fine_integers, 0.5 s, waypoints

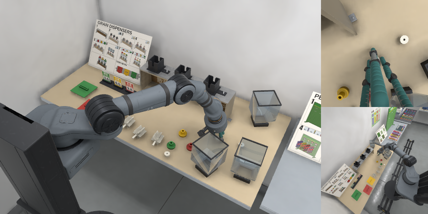R 632 -392 24, 35 -9 -93, 24 -95 18, 38. Base. Camera -354 -652 1164, 62 38 -69, 52 -85 -1
63186,-39236,2389,29321,4094,5103,3758,0,0,0

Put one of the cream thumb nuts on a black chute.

63187,-39233,2359,29334,4112,5078,124,-6,66,0
